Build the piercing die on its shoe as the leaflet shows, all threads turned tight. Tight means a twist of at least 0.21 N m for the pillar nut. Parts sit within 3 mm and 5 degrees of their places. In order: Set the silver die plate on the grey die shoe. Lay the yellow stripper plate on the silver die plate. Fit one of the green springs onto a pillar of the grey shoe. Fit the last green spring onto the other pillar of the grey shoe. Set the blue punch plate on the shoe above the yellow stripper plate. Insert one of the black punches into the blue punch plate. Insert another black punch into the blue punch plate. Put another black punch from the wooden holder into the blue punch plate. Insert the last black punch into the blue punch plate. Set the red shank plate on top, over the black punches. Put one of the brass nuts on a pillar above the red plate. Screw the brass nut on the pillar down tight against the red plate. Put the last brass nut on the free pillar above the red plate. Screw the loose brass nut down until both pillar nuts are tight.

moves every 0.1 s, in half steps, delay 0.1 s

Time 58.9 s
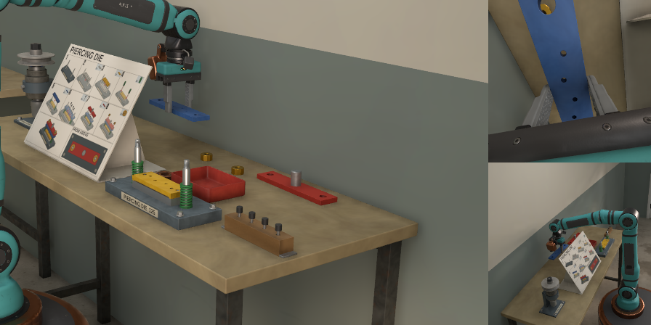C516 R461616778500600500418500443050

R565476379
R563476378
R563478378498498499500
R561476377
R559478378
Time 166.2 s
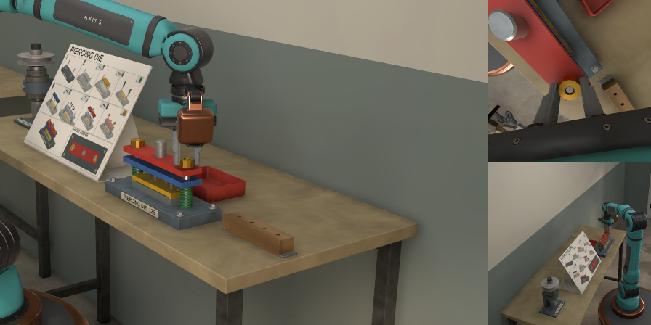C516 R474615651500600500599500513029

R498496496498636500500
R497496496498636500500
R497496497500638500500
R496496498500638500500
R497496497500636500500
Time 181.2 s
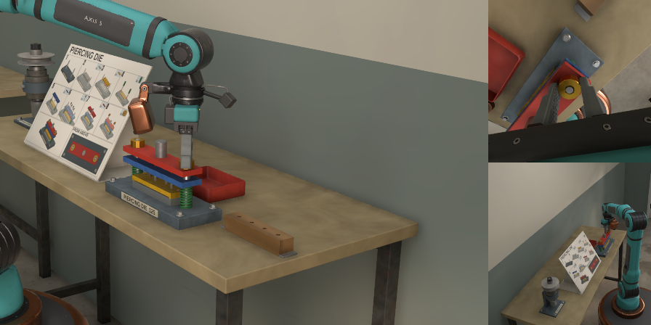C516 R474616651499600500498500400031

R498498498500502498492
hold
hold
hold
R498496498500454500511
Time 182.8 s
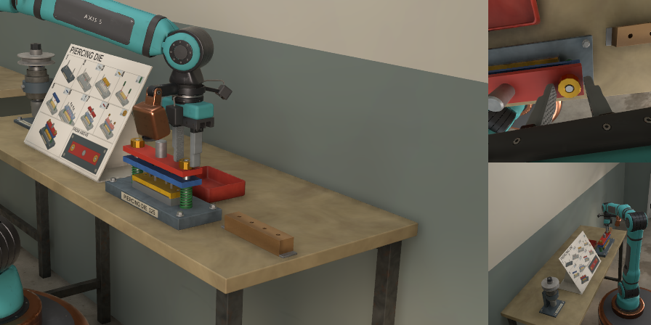C516 R474614651500600499570500429042

R484424518501464499500
R473430530500458500500
R464442542500456500500
R454460556500456500500
R444472566500456500500
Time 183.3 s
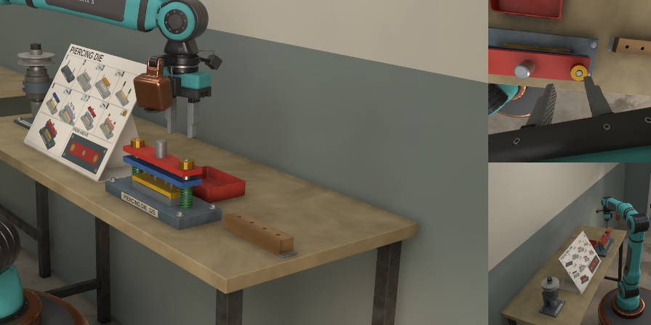C516 R471600656500600500586500449042

R439484574500456500500
R433490578500456500500
R433494582502456499500
R431496583502456499500
R436500578502456500500
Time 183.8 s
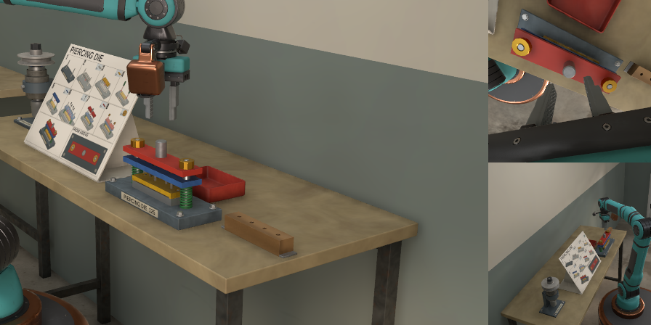C516 R458596672500600499598500481042

R439506572500456502500
R450520561500456502500
R460536550502458500500
R474554530502460500500
R486566514502466500500
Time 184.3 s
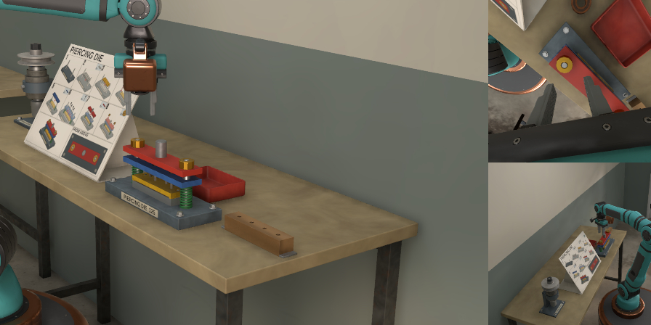C516 R446599687500600499599500514042

R495568503502474500500
R498562499500482500500
R499548498
R499534497
R499518497
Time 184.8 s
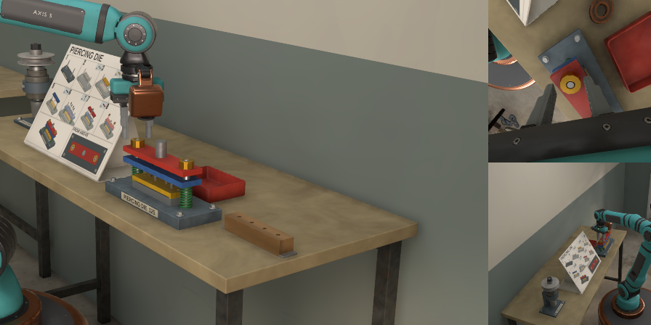C516 R444613689500600499594500533042

hold
hold
R500498500
R500498500500500500460
hold
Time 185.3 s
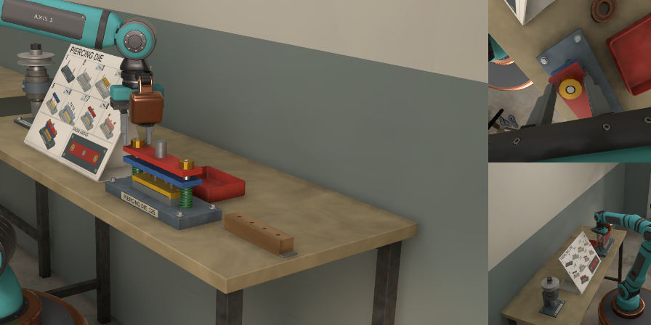C516 R444616689500600499594500533042

hold
hold
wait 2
R496498499500530500500
R496498499500560500500
R497498497500584500500
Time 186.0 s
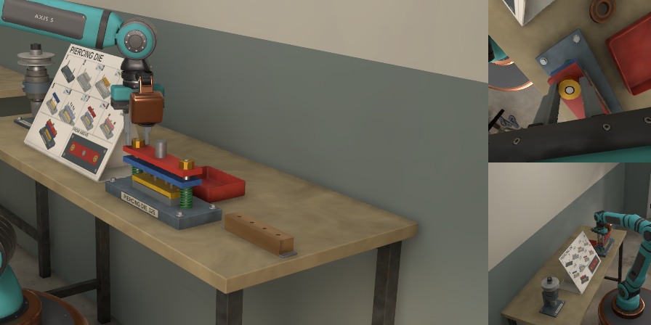C516 R444616689500600499595500530029

R498498498500592500500
R498498498500594500500
R498498498500594500500
R498498498500592500500
R497498499500592500500
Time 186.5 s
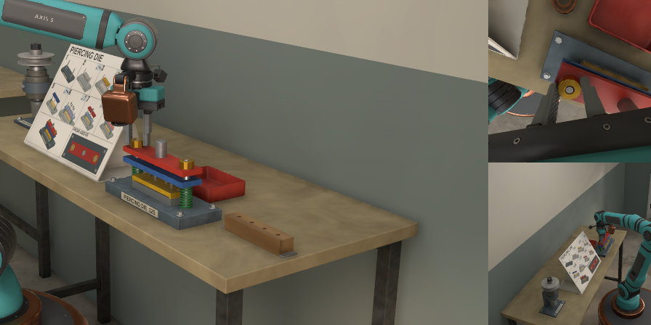C516 R444616689500600499594500466032

R497500499500592500500
R497500500502590499500
R499500499501588499500
R498498499500586500500
R498498499500562500500
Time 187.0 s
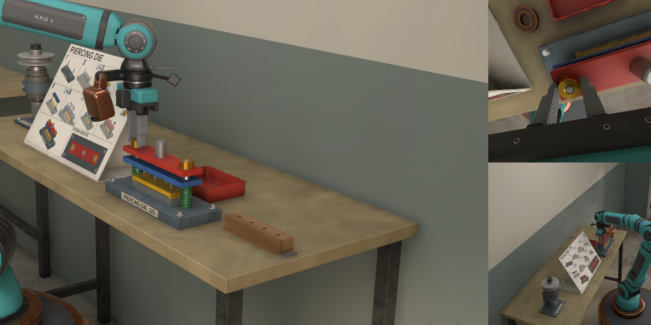C516 R444616689500600500551500414032

hold
hold
hold
hold
R498498499500500500514
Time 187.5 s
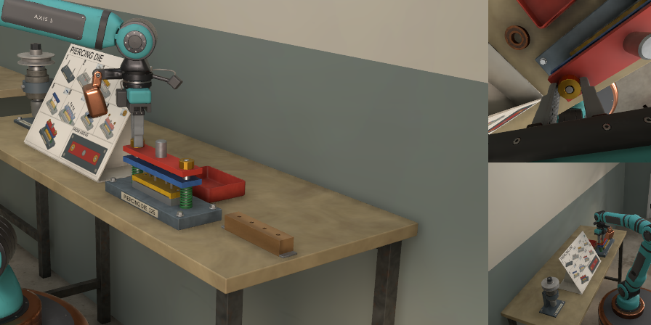C516 R444616689500600500526500403031

hold
hold
hold
R499486498
R499464498
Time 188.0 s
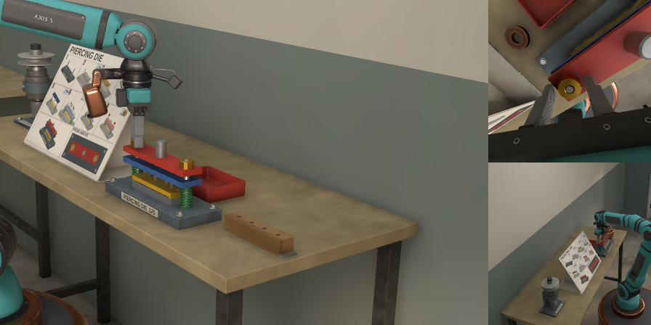C516 R444616689500600500526500403045

R499434498
R498410499
R498396499
R498394499
R499404498
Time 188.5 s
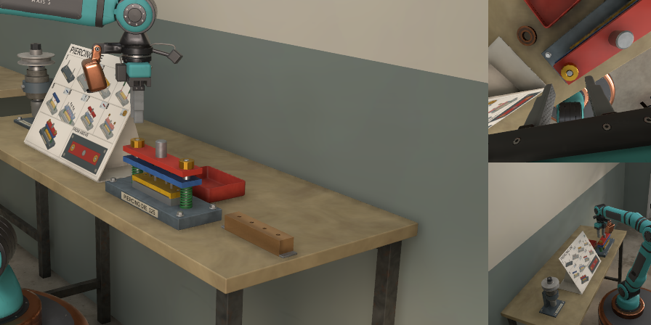C516 R444599689500600500526500403045

R501418498
R501438498
R498456499
R498472499
hold
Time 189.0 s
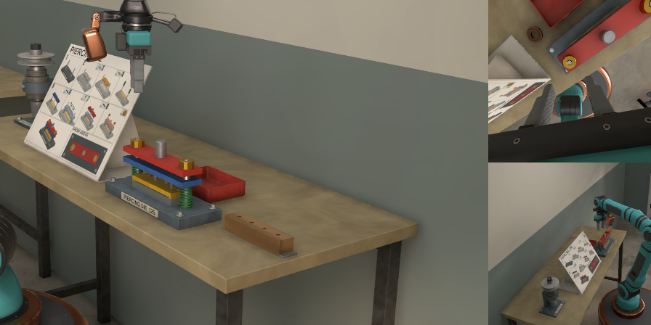C516 R444584689500600500526500403045

hold
hold
hold
hold
hold
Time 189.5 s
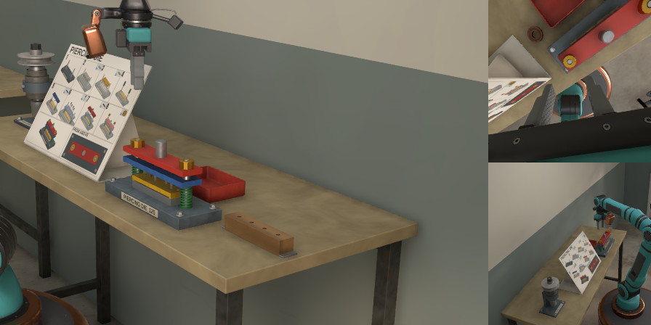C516 R444583689500600500526500403045

R499500498
hold
hold
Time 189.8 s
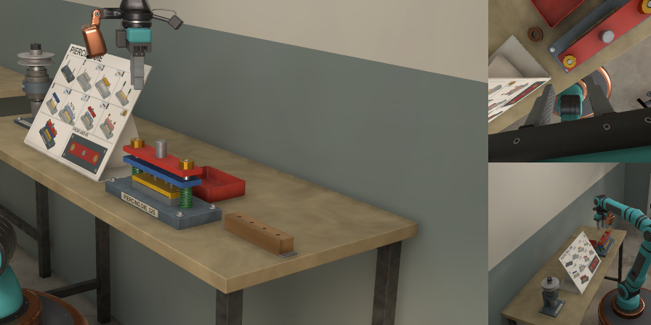C516 R444583689500600500526500403045

hold
hold
hold
hold
hold
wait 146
done
